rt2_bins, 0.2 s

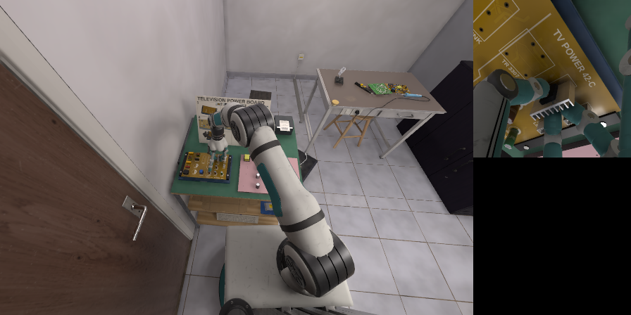R 610 281 55, -18 3 -98, -10 -100 -2, 19, tips 0 -18 146, 98 -31 141, 9 14 145, -9 14 146, -98 -32 141. Base. Camera 16 188 896, 58 -1 -82, -2 -100 0

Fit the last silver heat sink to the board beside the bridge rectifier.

0 128 128 128 128 128 128 220 128 128 128 133 126 124 129 128 128 128 128 128 122 126 124 128 128 128
